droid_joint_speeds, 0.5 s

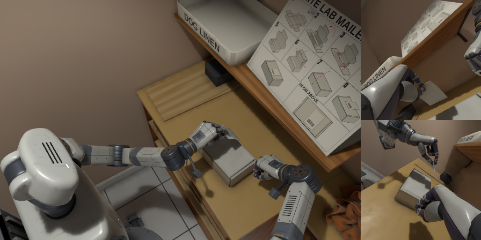R joints 84 39 -90 62 134 -71 -71, 623 -184 907, -9 18 -98, 9 98 17, 0, tips 15 41 124, 21 51 126, 4 49 125, -13 51 122, -27 53 109. L joints 31 9 -48 113 -39 -64 53, 612 -2 993, 82 -4 -57, -57 3 -82, 0, tips 15 -45 123, 17 -54 124, 7 -45 63, -10 -43 56, -22 -42 51. Torso joints 639. Base. Camera 189 -404 1894, 30 50 -81, 79 -60 -8

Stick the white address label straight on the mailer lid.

[0.00, 0.00, 0.00, 0.00, 0.00, 0.00, 0.00, 1.00, 0.000, 0.000, 0.000, 0.000, 0.000, 0.000, 0.000, 0.000, 0.000, 0.000, 0.000, 0.000, 0.000, 0.000, 0.000, 0.07, -0.13, -0.10, -0.12, -0.09, -0.10, 0.06, 1.00, 0.000, 0.000, 0.000, 0.000, 0.000, 0.000, 0.000, 0.000, 0.000, 0.000, 0.000, 0.000, 0.000, 0.000, 0.000, 0.000, 0.000, 0.000, 0.000]
